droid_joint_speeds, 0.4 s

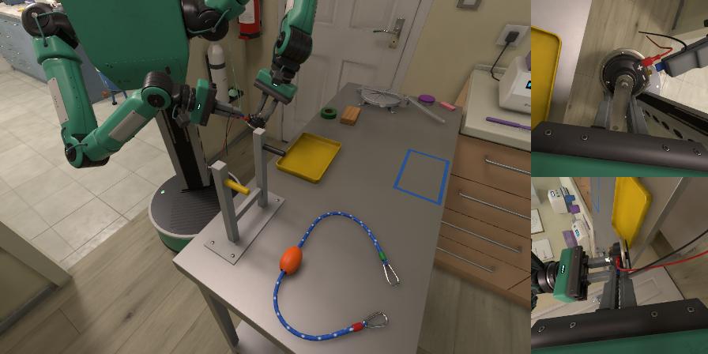R joints 42 -4 -56 105 -125 63 78, 434 280 149, -1 91 -42, -1 -42 -91, 4. L joints -17 131 -10 124 -30 40 -36, 417 358 119, -1 -43 -90, -58 -73 35, 19. Torso joints 655. Camera 1074 244 505, -71 13 -70, 20 98 -2

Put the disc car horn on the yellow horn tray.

[0.00, -0.01, -0.01, -0.01, -0.01, -0.01, 0.00, 1.00, 0.00, 0.00, 0.00, 0.00, 0.00, 0.00, 0.00, 1.00, 0.000]
